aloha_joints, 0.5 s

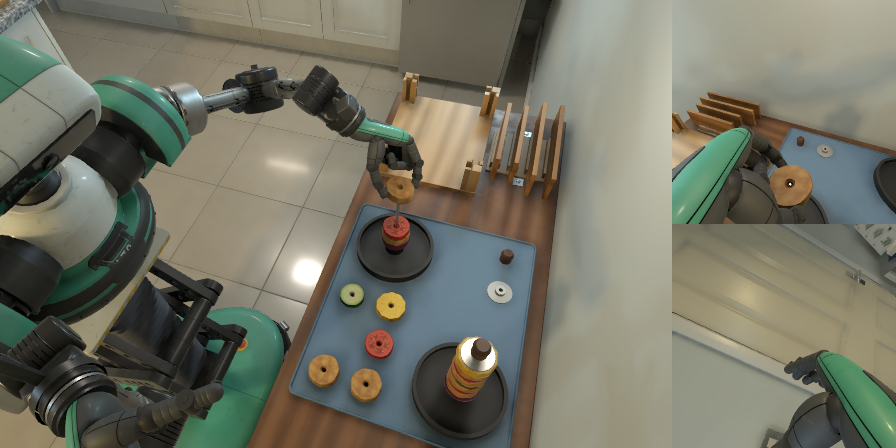R joints 51 -2 -1 139 -20 -87 100, 505 -250 460, 93 32 17, 34 -93 -11, 96, tips 15 -12 123, 21 106 124, 4 106 125, -13 107 122, -28 104 102. L joints 44 62 -13 124 50 -86 86, 535 275 212, 36 -44 -82, -77 -64 1, 29, tips 15 -16 124, 15 -74 125, 6 -44 64, -10 -42 57, -22 -41 52. Torso joints 230. Base. Camera 641 -253 855, -24 53 -82, 94 34 -6
[0.763, 1.075, -0.229, 2.163, 0.881, -1.504, 1.509, 0.30, 0.015, -0.016, 0.124, 0.015, -0.074, 0.125, 0.006, -0.044, 0.064, -0.010, -0.042, 0.057, -0.022, -0.041, 0.052, 0.894, -0.034, -0.025, 2.423, -0.352, -1.526, 1.743, 1.00, 0.015, -0.012, 0.123, 0.021, 0.106, 0.124, 0.004, 0.106, 0.125, -0.013, 0.107, 0.122, -0.028, 0.104, 0.102, 0.230, 0.000, 0.000, 0.000]

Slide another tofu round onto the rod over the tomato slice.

[0.449, 1.127, -0.221, 2.196, 0.725, -1.255, 1.588, 0.14, 0.016, -0.022, 0.123, 0.016, -0.068, 0.124, 0.006, -0.045, 0.065, -0.011, -0.042, 0.057, -0.021, -0.041, 0.052, 0.895, -0.034, -0.024, 2.423, -0.352, -1.526, 1.743, 1.00, 0.015, -0.012, 0.123, 0.021, 0.106, 0.124, 0.004, 0.106, 0.125, -0.013, 0.107, 0.122, -0.028, 0.104, 0.102, 0.230, 0.000, 0.000, 0.000]
